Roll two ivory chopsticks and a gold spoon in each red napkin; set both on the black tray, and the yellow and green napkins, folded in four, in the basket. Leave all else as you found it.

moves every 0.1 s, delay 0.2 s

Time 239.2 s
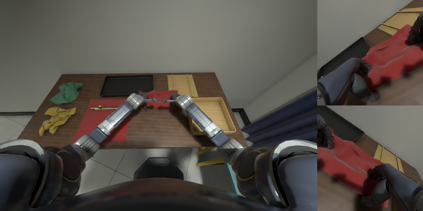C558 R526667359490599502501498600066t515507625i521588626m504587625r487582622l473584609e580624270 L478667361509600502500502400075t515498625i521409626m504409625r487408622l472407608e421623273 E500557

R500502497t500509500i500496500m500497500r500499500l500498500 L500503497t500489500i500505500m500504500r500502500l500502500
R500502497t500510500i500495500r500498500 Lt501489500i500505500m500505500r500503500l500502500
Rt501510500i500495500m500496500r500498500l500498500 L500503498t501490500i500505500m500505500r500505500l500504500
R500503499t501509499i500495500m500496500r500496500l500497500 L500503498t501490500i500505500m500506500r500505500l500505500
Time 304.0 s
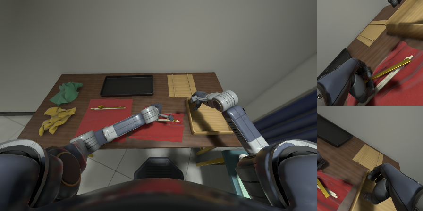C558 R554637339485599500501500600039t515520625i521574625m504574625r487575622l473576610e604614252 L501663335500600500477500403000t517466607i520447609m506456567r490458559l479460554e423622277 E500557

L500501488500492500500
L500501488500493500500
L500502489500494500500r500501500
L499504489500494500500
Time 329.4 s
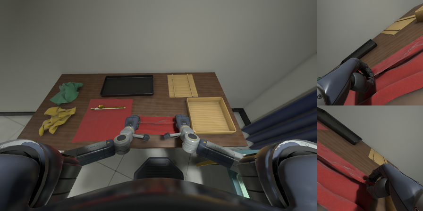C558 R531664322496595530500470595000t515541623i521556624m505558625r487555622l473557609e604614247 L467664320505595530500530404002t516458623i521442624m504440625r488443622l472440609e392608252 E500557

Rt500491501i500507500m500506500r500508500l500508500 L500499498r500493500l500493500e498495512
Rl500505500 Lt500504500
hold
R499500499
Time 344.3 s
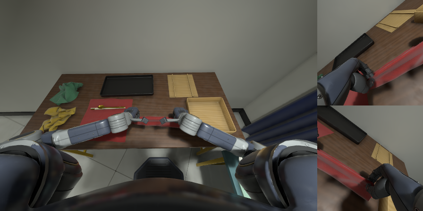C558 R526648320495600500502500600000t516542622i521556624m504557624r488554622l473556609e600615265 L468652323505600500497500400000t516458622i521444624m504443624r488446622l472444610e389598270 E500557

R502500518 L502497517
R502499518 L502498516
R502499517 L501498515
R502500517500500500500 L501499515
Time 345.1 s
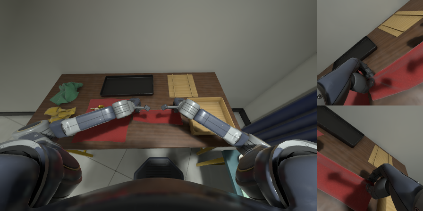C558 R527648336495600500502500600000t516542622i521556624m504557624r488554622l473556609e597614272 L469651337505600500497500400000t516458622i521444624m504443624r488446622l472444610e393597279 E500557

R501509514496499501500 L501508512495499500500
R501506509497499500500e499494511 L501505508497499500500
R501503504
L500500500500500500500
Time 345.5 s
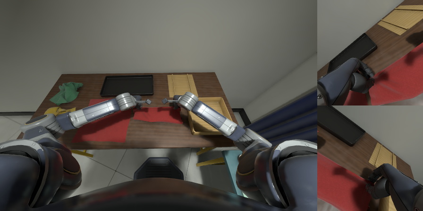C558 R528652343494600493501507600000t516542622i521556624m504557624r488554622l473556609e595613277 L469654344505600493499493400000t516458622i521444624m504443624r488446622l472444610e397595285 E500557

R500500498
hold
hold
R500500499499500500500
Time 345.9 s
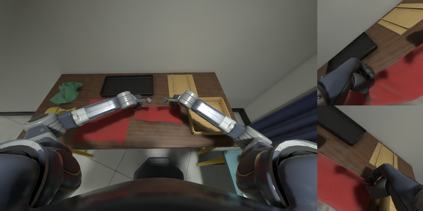C558 R528654345495599491500509600000t516542622i521556624m504557624r488554622l473556609e595612278 L470655346505599491500491400000t516458622i521444624m504443624r488446622l472444610e397595286 E500557

R500500501 L500500500499500500500
R500501504499500500500 L500502501498500500500
R500502508497500500500 L500503504497500500500
R500504512495500500500 L501505507496500500500
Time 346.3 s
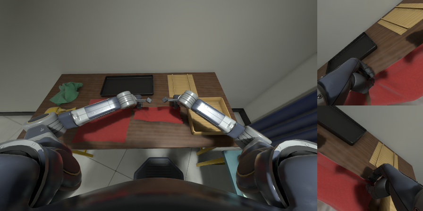C558 R528654345495599490500510600000t516542622i521556624m504557624r488554622l473556609e595612279 L470655346505599490500490400000t516458622i521444624m504443624r488446622l472444610e397595286 E500557

R501505514495500500500 L500506509495500500500
R501506513495500500500 L500506508495500500500
R500507511495500500500 L500506507495500500500
R500508509495500500500 L501506506495500500500
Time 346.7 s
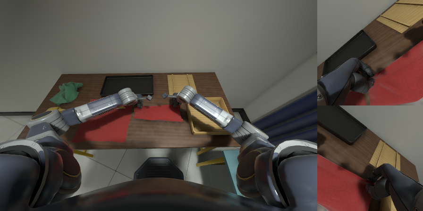C558 R528656350495599484501516599000t516542622i521556624m504557624r488554622l473556609e593610284 L470658348505599484500484401000t516458622i521444624m504443624r488446622l472444610e400595289 E500557

R500508508495500500500 L500506505495500500500
R500509508495500500500 L500507504495500500500
R500508507496500500500 L500506503496500500500e506496509
R500507504497500500500 L500504502497500500500e505496507
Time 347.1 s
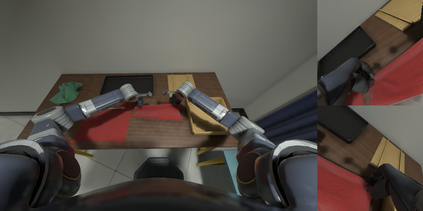C558 R528660354495597476500525597000t516542622i521556624m504557624r488554622l473556609e590608289 L470661351505597476500476403000t516458622i521444624m504443624r488446622l472444610e402594292 E500557

R500504502 L500502501498500500500
hold
hold
hold
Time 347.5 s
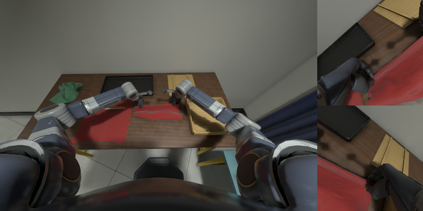C558 R528663357495595471500529596000t516542622i521556624m504557624r488554622l473556609e588607291 L470663352505595471499471404000t516458622i521444624m504443624r488446622l472444610e404593295 E500557

R501500499 L500500500
R501500500t500502500 L500501501
R500501501t500498501i500501501m500502501r500503500l500503500 L500501501t500502500i499500500m500499501r500497500l500497500
R500501501t499492502i500505501m500504501r500507500l500507500 L500501501t499507502i500496501m500496501r500493500l500493500
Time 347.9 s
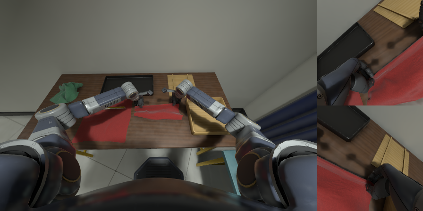C558 R528663357495596471500529596000t516542622i521556624m504557624r488554622l473556609e588607291 L470663353505595471500471404000t516458622i521444624m504443624r488446622l472444610e404593295 E500557

R500501501t499484502i500512501m500511501r500511499l500512500 L500500501t499516502i500488501m500489501r500490499l500487500
Rt499485502i500511501r500509500l501509500 L500500501t499515502r500491499l500490500
Rr500509500l500508500 Lr500491500l501492500
Rr500505500 Li500497500
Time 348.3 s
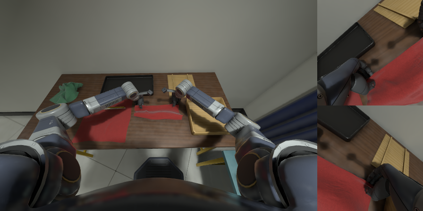C558 R528664358495596471501529596020t515531624i521564625m504565625r488563621l473566609e587607291 L470664353505595471500471404018t515469624i521436625m504435625r488438621l472434610e405594295 E500557

hold
hold
hold
R500496500i500501500m500501500r500501500l500501500 L500497499m500499500r500499500
R500493501t500498500i500502500m500502500r500502500l500502500 L500493500501500500500t500502500i500498500m500498500r500498500l500498500
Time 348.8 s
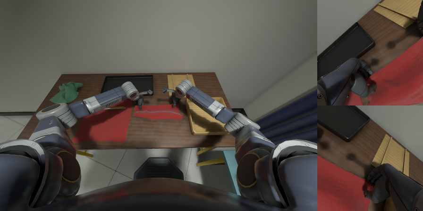C558 R528664358495596471501529596030t515524625i521568626m504569625r487569621l473571609e587607291 L470664354505595471500471404029t515475624i521431625m504431625r488431622l473429610e405594295 E500557

R500489501502500500500 L500488501502500500500
R501486501503500500500t500497500i500503500m500503500r500503500l500503500e505494503 L500486502502500500500t500503500i500497500m500497500r500497500l500497500
R502486501503500500500 L500486502503500500500
R501488500503500500500t500497500i500503500m500503500r500503500l500503500 L499488500503500500500t500504500i500497500m500496500r500496500l500496500
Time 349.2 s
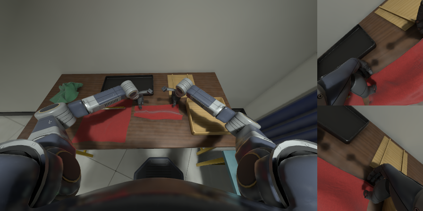C558 R528660359495596473500527596033t515523625i521570626m504571625r487571621l473573609e588606292 L470660354505596472499472404032t515477624i521429625m504429625r488429622l473427610e404593295 E500557

R501490496503500500500t500497500i500503500m500503500r500503500l500503500 L499490497504500500500
R501491491504500500500 L499491494505500500500t500504500i500497500m500497500r500497500l500496500
R502493484506500500500t501495500i500504500m500504500r500504500l500504500 L499493489506500500500t501504500i500496500m500496500r500496500l500496500
R503494479507500500500t501497500i500503500m500502500r500502500l500503500 L499494485506500501500e491500491
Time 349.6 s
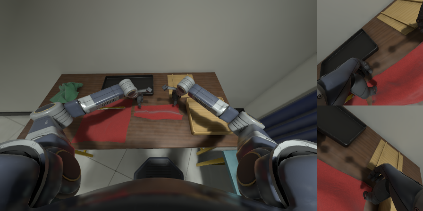C558 R529655358495597477500523597040t514520625i521574626m504575625r487575621l473577609e590605292 L470656354505597478499478403040t514481624i521426625m504425625r488425622l473423610e402591294 E500557

R503494475507500500500t500494500i500506500m500506500r500506500l500506500 L498494482507500501500t500506500i500494500m500495500r500495500l500495499e490501489
R503494472507500499500t500497500i500503500m500503500r500503500l500503500 L498494481507500500500t500504500i500497500m500497500r500497500l500497499e489503486
R503495471507500499500t500493500i500507500m500507500r500507500l500504500 L498495480507500500500t500507500i500494500m500494500r500494500l501497500
R503496472507500500500t500497500i500503500m500503500r500503500e509508473 L498495481507500501500t500503500i500497500m500497500r500497500l500497500
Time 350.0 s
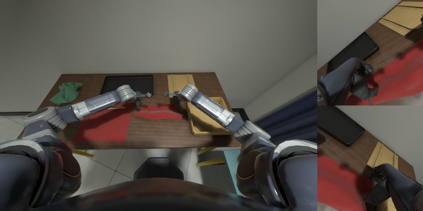C558 R530653350495599488501512599051t515514625i521579626m504580625r487580621l473582609e594609283 L469653349504599488500488401051t515486624i521420625m504420625r488420622l473418609e398592290 E500557

R503496474506500500500t500493500i500506500m500506500r500506500l500507499 L498496482507500501500t500506500i500494500m500494500r500494500l500496500
R502496478505500500500t500496500i500503500m500503500l500504500 L499497484505500500500t500503500i500497500m500497500r500497500l500496500
R501498483504500500500t500495500i500504500m500504500r500504500l500504499 L499498489504500500500t500504500i500496500m500496500r500496500l500495500
R501499489 L500498493
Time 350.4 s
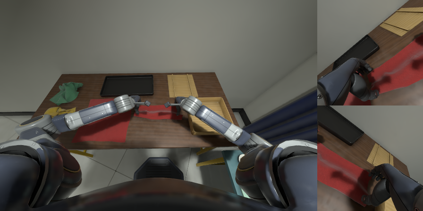C558 R531651339496600498501502600063t515508625i521585626m504585625r487586621l473589609e598613271 L468651342504600498500498400063t515492625i521414625m504414625r487414622l473413609e394594283 E500557

R500499494 L500499496501500500500
Rm500501500r500501500
R500500499
hold
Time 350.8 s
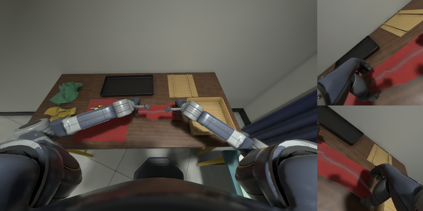C558 R531650335495600501501499600069t515505625i521588626m504588625r487589621l474587610e599614266 L468651339504600501500501400068t515495625i521412625m504412625r487411622l473411609e393596280 E500557

hold
hold
R501500499501500500500
hold
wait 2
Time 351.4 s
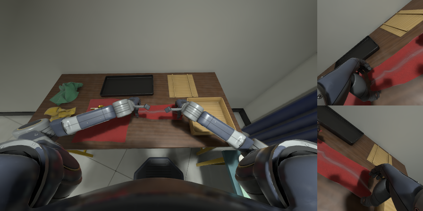C558 R532651335496600501501499600069t515505625i521588626m504589625r487589621l474587610e600614266 L468651339504600501500501400068t515495625i521412625m504412625r487411622l473411609e393596280 E500557

R501502499i500501500m500499500r500499500l499503499 L499502499500501500500t500499500i500501500m500501500r500501500l500499500
R501505499500500499500t500505500i500499500m500498500r500498500l499502500 L498505499500502500500t500497500i500503500m500503500r500503500l500501500
R501509499t500499500i500502500m500499500 L497509499500503500500t500496500m500501500
R501513499t500504500i500499500m500498500r500497500l499500500 L497513499500503500500i500504500m500503500r500503500l500502500
R502515499t500501500m500498500r500498500 L496515500500503500500i500502500m500501500r500503500l500503500
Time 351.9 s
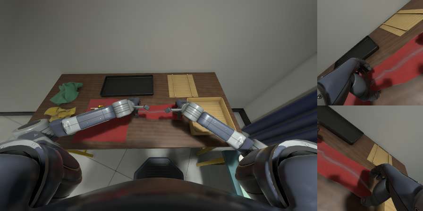C558 R532652335496600501501499600068t515506625i521588626m504588625r487588621l473588610e600614266 L467652339504600501498501400066t515494625i521413625m504413625r487412622l473411609e393596279 E500557

R502515499t500503500i500498500m500498500r500498500l500498500 L496515500500503500500t500494500i500504500m500503500r500504500l500504500e498499497
R501514499i500498500 L497514499500503500500t501500500i500501500m499500500
R501513498i500497500m500499500 L498512499t500496500i500503500m500502500
R501510498500500499500i500501500 L499510499t500499500i500501500m500503500
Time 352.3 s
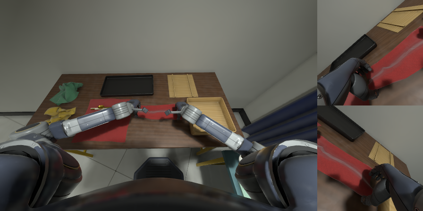C558 R533658335497600501501499600064t515508625i521587626m504586625r487586621l473587610e599615263 L466658340504600501494501400058t515489625i521417625m504415625r488417622l473415609e392596277 E500557

R500509499t500505500i500499500m500498500 L500509499t500496500i500502500m500501500
R500508500t500500499i500501500m500499500 L500509499t500501500i500499500m500502500
R500508499t500504500i500497500m500498500 L500508499i500499500m500501500
R500507499t500499500i500501500m500501500 L500507499
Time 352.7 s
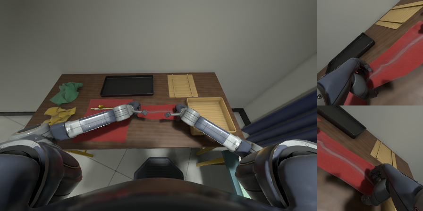C558 R533663335497600501501499600061t515510625i521586626m504584625r487585621l473587609e599616262 L465663339504600500492501400053t515487625i521419625m504418625r488418622l473417609e392598276 E500557

R500506499t500498500i500499500 L500506499
R500504499e502499502 L500504499
R500503499 L500503499
Rt500498500 L500504499
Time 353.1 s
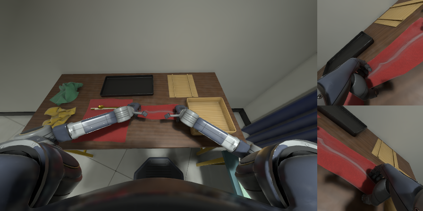C558 R533666335497600501501499600059t515511625i521586626m504584625r487585621l473587609e598617261 L465666340504600501492501400054t515488625i521418625m504419625r488418622l473417609e393599275 E500557

Rt500497500
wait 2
Rt500501500i500501499m500500501r500495500l500495500 Lt500498500i500501500r500506500l500505500
R500503498t500506500i500499500m500499500 Lt500493499i500504500m500501500
Rt501511500i500496500m500497500r500496500 Lt501488499i500506500m500503500
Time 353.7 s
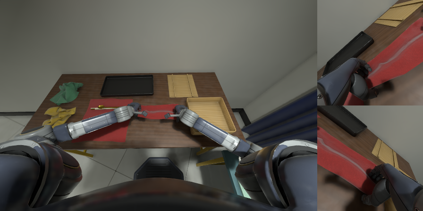C558 R533666336497600501501499600059t515511624i521585626m504584625r487585621l473587609e599616263 L465666340504600501492501400054t515488624i521418625m504419625r488418622l473417609e393599276 E500557

Rt501514499i500494500m500496500r500498500 Lt501486499i500506500m500504500l500502500
R501503500t501513499i500495500m500496500r500498500l500499500 L500503499t501487499i500506500m500505500r500502500l500503500
Rt500495500i500501500m500501500r500503500l500503500 Lt499505501i500497500m500501501r500497500l500497500
Rt500489501 Lt499511501m500499501
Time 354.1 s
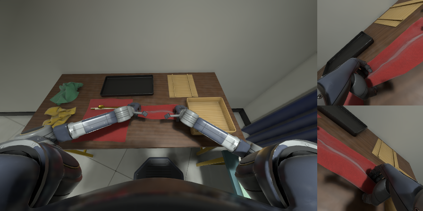C558 R532666335497600501500499600051t515516624i521581626m504582625r487580622l473582609e599616263 L465666340504600501492501400043t516481624i521424625m504421625r488424622l473422609e393599276 E500557

Rt499487501m500502501 Lt499513501i500494500
Rt499487500m500502501 Lt499513501i500498500
Rt499488500 Lt499511500m500497501
Rt499494500i500498500m500498501r500498500l500498500 Lt499499500i500501500m500499501r500506500l500506500
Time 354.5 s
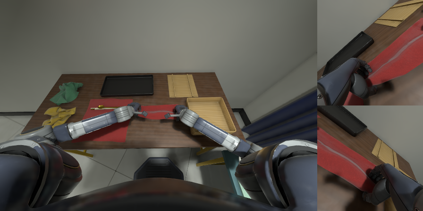C558 R533666335497600501501499600050t516517624i521582626m504582625r487582622l473585609e599616262 L465666340504600501492501400044t516481624i521421625m504423625r488421622l473419609e393599275 E500557

Lt500490499i500504500m500501500
Rt500501500r500498500 Lt501484499i500506500m500503500r500504500
Rt500502500m499497501 Lt501485498i500506500
Rt500504500 Lt501489498i500504499m500504500r500502500l500502500
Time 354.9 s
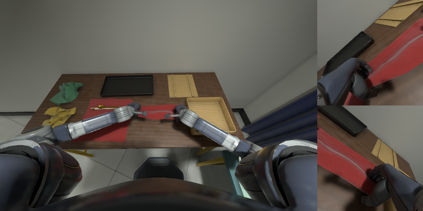C558 R533666335497600502501498600059t515508624i521581626m504582625r487581622l473583609e599616262 L465666340504600501492501400047t515484624i521422625m504422625r488426622l473424609e393599276 E500557

Rt500505500m500497500 L500503498t500496499i500503499m500504500r500504500l500503500
Rt500505500 Lt499501501r500504500l500504500
Rt500505500 Lt499503502i500500501m500502501r500503500
Rt500505500m500498500 Lt499504501l500502500
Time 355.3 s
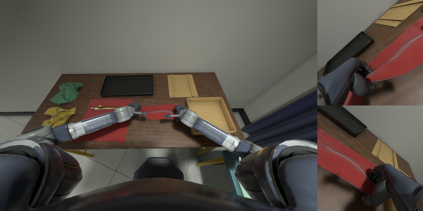C558 R533666335497600502500498600056t515509624i521580626m504580626r487581622l473583609e599616262 L465667340504600501492502400027t516469622i521428624m504426624r488428622l473426609e393600275 E500557

Rt500506500i500497500m500497500r500497500l499497500
Rt500504500i500498500m500499500r500494500l499493500 Lt499506501i500499500m500499501r500498500l500498500
R501503499t500509500i500496500m500498500r500494500 Lt500507501i500498500r500495500l500495500
Rt501514499i500494499m500497500r500495500l500496500 Lt500508501m500498501r500495500l500495500
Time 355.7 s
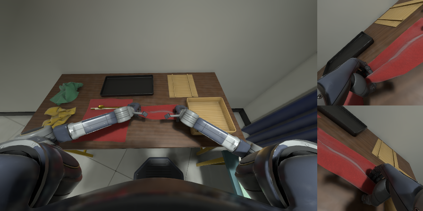C558 R533666335497600501500499600052t515511624i521579626m504578625r487579622l473580609e599616262 L465666340504600501492502400029t515472623i521428625m504428625r488431622l473429609e393600275 E500557

Rt501515499i500494499m500496500 Lt500509501
Rt500502500i500502500m500501500r500504500l500504500 Lt499508501
Rt499500500i500500501m500500501r500498500l500498500 Lt500499500i500501500m500499500r500506500l500505500
Rt500504499i500497500m500498500r500495500l500495500 L499503498t500493499i500504499m500501500
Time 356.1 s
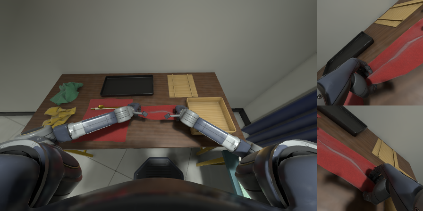C558 R533666335497600501500499600038t516521624i521573625m504575625r487573622l472575609e599616262 L465666340504600501492502400034t516476624i521427625m504428625r488426622l472424609e393599276 E500557

R500503499t500506499i500494499l500494500 Lt500488498i500506499m500502500
Rt500504499i500497499r500497500 Lt500488498i500505499m500503500
Rt500502500i500499500l500498500 L500503499i500503500r500501500l500502500
Rt500500501r500499500 Lt500499500r500502500l500503500
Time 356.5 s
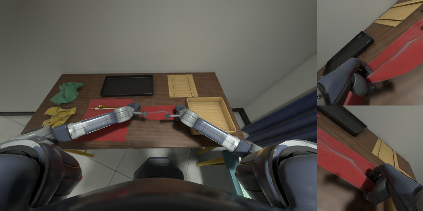C558 R533666335497600501501499600035t515523624i521570625m504574624r487569622l472572609e599616262 L465666340504600501492501400023t516468623i521431624m504429624r488432622l472429609e393599275 E500557

Ri500501501 Lt500503501m500502501r500502500l500503500
Rt500501500i500499500m500499500r500499500l500499500 Lr500502500
Rt500502500r500498500l500498500 Lr500502500l500502500
Rt500503500i500497500m500498501 L500502497t500499500i500501500m500501501
R501503498t500508499i500496499m500497500 Lt500495499i500503500m500502500
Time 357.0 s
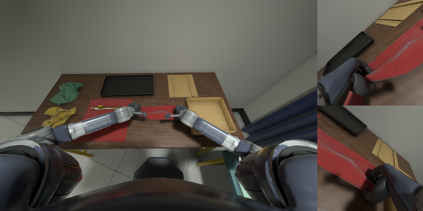C558 R533666335497600501501499600034t515524624i521570625m504573625r487568622l472570609e599616262 L465667340504600501492502400019t516467623i521433624m504431624r488434622l472432609e393600275 E500557

Rt501511498i500494499m500496500r500499500l500499500 Lt500493498i500504499m500502500
Rt501512498i500495499m500496500r500498500l500498500 Li500504499m500502500r500501500l500501500
Rt500509498i500496499m500497500r500498500 L500502498t500496499m500502500r500502500l500502500
Rt500506499i500496500m500497500r500497500l500497500 Li500502500
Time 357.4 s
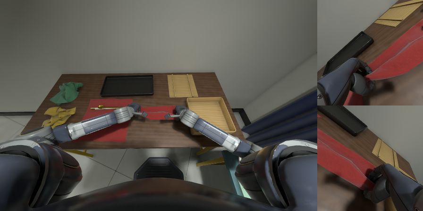C558 R533666335497600501501499600025t516528623i521566624m504570624r487566622l472568609e599616262 L465667339504600501492502400013t516463622i521436624m504433624r488436622l472434609e393600275 E500557

R500502498t500502500i500497500r500497500l500497500
Rt500498501i500499501m500499501l500497500 Lt500498500i500502500m500501501r500501500
Rt499500500i500498500m500498501r500497500l500497500 Lm500502501l500501500
Rt500501500 Lt500498500i500503500r500501500
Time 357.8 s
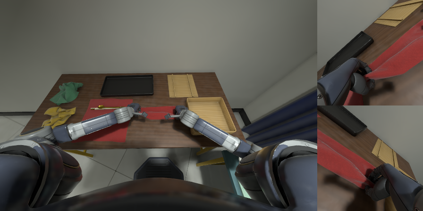C558 R533667335497600502501498600014t516536622i521562624m504566624r487563622l472566609e599616262 L465667339504600501492502400009t516460621i521438624m504435623r488437622l472436609e393600275 E500557

Rt500502499i500497499m500498500r500498500l500498500 Lt500497499m500502500r500502500l500502500
Rt500506499i500495499m500498500 Li500503499
R500502497m500498500r500499500 Lt501496499m500502500r500502500l500502500
Rt500506498l500499500
